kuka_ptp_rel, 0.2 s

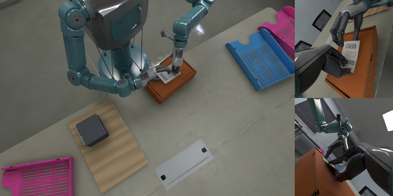R joints 32 29 -25 107 105 -43 -69, 515 -38 867, 32 74 -59, 11 59 80, 50, tips 16 12 122, 21 77 125, 4 78 125. L joints 79 30 -67 114 54 -80 35, 508 44 845, -5 4 -100, -76 64 7, 16, tips 15 -31 124, 21 -62 126, 4 -62 126. Torso joints 182. Base. Camera 798 -385 1744, -26 22 -94, 64 77 0

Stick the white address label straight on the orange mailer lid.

R: PTP_REL {A1 0.43, A2 0.12, A3 -0.13, A4 0.27, A5 -0.36, A6 0.13, A7 0.83}
R: GRIP(56.2)
R: SET_thumb({thumb_x -1.0, thumb_y 2.2, thumb_z 0.3})
L: PTP_REL {A1 -0.04, A2 0.09, A3 0.03, A4 0.00, A5 0.03, A6 0.08, A7 -0.06}
L: GRIP(20.2)
SET_base({forward -0.1, left -0.2, turn_left -0.05})
